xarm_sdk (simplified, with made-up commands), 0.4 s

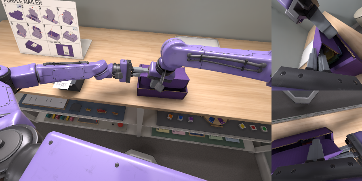R 450 35 978, 5 22 -97, -17 96 21, 0. L 505 83 979, 34 -92 -17, -47 -1 -88, 8. Base. Head 16 59. Camera 116 19 1465, 49 14 -86, 28 -96 0
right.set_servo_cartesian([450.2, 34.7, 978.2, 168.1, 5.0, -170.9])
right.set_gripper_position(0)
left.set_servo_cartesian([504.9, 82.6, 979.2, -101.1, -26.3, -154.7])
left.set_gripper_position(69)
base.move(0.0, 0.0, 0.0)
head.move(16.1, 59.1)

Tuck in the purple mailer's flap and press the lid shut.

right.set_servo_cartesian([450.5, 32.8, 963.4, 167.9, 6.0, -170.9])
left.set_servo_cartesian([497.1, 81.2, 966.5, -98.3, -18.3, -156.3])
left.set_gripper_position(1)
base.move(-0.1, 0.0, 0.0)
head.move(16.2, 59.0)
